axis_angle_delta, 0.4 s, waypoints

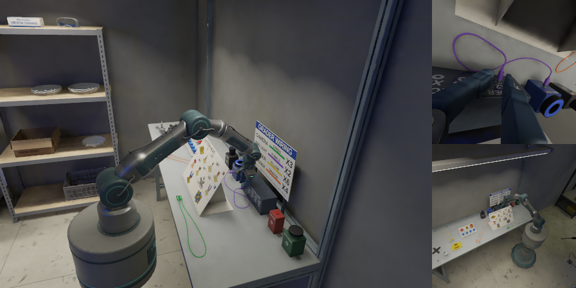R 606 395 102, -9 33 -94, -27 90 34, 21. Base. Camera 391 -910 957, 4 90 -43, 100 -3 3

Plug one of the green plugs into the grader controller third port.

position: -3.4 0.6 13.4; rotation: -0.14 -0.61 0.78 25.0
